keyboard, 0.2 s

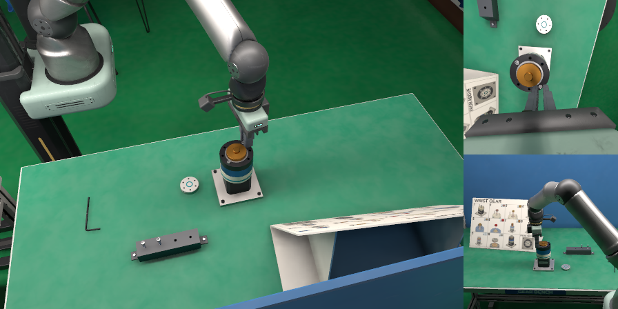R 24 681 568, 0 100 0, -38 0 93, 9. Camera 827, -1 79 61, 100 2 0

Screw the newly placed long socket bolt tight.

> a2 w3 q22 z13
